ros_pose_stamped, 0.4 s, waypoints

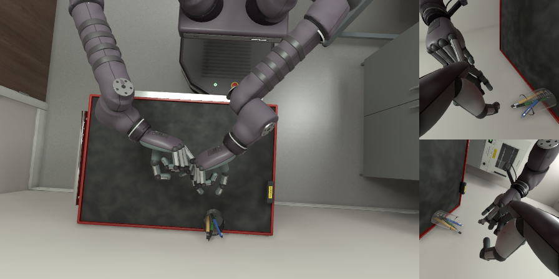R 761 -150 236, 92 25 -31, -25 97 5, 9, tips 16 24 121, 16 61 123, 7 35 80, -9 32 70, -22 32 62. L 787 -57 209, 88 0 -47, -1 100 -3, 17, tips 15 -18 140, 15 -65 141, 6 -34 80, -9 -32 70, -22 -31 63. Camera 718 -56 1011, -9 -1 -100, -6 100 -1
right_pose: {position: {x: 0.7613, y: -0.1500, z: 0.2356}, orientation: {x: -0.089, y: 0.805, z: 0.092, w: 0.580}}
right_gripper: {position: 0.0090}
right_thumb: {thumb_x: 0.0157, thumb_y: 0.0238, thumb_z: 0.1213}
right_index: {index_x: 0.0159, index_y: 0.0607, index_z: 0.1229}
right_middle: {middle_x: 0.0068, middle_y: 0.0350, middle_z: 0.0797}
right_ring: {ring_x: -0.0090, ring_y: 0.0321, ring_z: 0.0698}
right_little: {little_x: -0.0223, little_y: 0.0318, little_z: 0.0622}
left_pose: {position: {x: 0.7865, y: -0.0568, z: 0.2089}, orientation: {x: -0.011, y: 0.858, z: -0.008, w: 0.513}}
left_gripper: {position: 0.0170}
left_thumb: {thumb_x: 0.0154, thumb_y: -0.0180, thumb_z: 0.1398}
left_index: {index_x: 0.0153, index_y: -0.0655, index_z: 0.1407}
left_middle: {middle_x: 0.0059, middle_y: -0.0345, middle_z: 0.0798}
left_ring: {ring_x: -0.0088, ring_y: -0.0320, ring_z: 0.0700}
left_little: {little_x: -0.0222, little_y: -0.0314, little_z: 0.0627}

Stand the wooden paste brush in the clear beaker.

right_pose: {position: {x: 0.7438, y: -0.1911, z: 0.2356}, orientation: {x: -0.087, y: 0.805, z: 0.089, w: 0.580}}
right_gripper: {position: 0.0100}
right_thumb: {thumb_x: 0.0157, thumb_y: 0.0237, thumb_z: 0.1213}
right_index: {index_x: 0.0154, index_y: 0.0604, index_z: 0.1220}
right_middle: {middle_x: 0.0068, middle_y: 0.0351, middle_z: 0.0799}
right_ring: {ring_x: -0.0090, ring_y: 0.0321, ring_z: 0.0699}
right_little: {little_x: -0.0222, little_y: 0.0319, little_z: 0.0617}
left_pose: {position: {x: 0.7856, y: -0.0593, z: 0.2094}, orientation: {x: -0.006, y: 0.860, z: -0.001, w: 0.510}}
left_thumb: {thumb_x: 0.0146, thumb_y: -0.0181, thumb_z: 0.1398}
left_index: {index_x: 0.0152, index_y: -0.0651, index_z: 0.1407}
left_middle: {middle_x: 0.0069, middle_y: -0.0355, middle_z: 0.0798}
left_ring: {ring_x: -0.0088, ring_y: -0.0328, ring_z: 0.0691}
